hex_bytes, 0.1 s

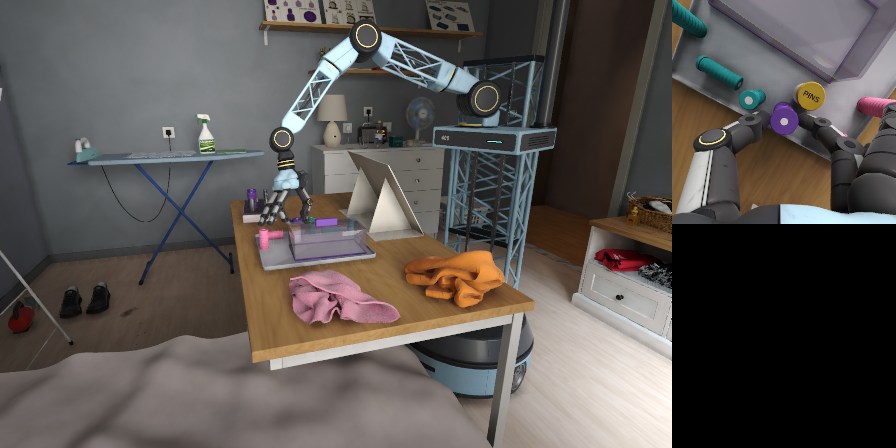R -142 393 1294, 18 97 -19, -73 0 -68, 35, tips 0 -30 176, 30 125 157, 0 28 178, -30 124 157. Base. Camera 1223, 0 30 95, 100 0 0

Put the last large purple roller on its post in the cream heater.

800800800800800800E2980082E7ED8007EC80E8007B67E68007E4814800800800
